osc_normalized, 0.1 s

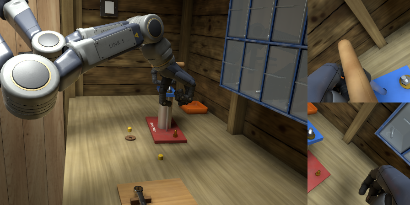R 619 -94 153, -3 3 -100, 97 25 -3, 10, tips 17 29 107, 17 65 108, 6 43 74, -10 40 66, -21 39 59. L 641 162 159, 0 0 -100, -98 -18 0, 11, tips 17 -29 106, 18 -66 108, 7 -44 74, -10 -40 66, -21 -39 60. Base. Camera 429 -817 377, 17 95 -27, 99 -16 5

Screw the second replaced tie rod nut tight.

[0.000, 0.000, 0.000, 0.000, 0.000, 0.000, 0.80, 0.000, 0.000, 0.000, 0.000, 0.000, 0.000, 0.000, 0.000, 0.000, 0.000, 0.000, 0.000, 0.000, 0.000, 0.000, 0.003, 0.000, 0.001, 0.000, -0.002, 0.109, 0.77, 0.000, 0.000, 0.000, 0.000, 0.000, 0.000, 0.000, 0.000, 0.000, 0.000, 0.000, 0.000, 0.000, 0.000, 0.000, 0.000, 0.000, 0.000]
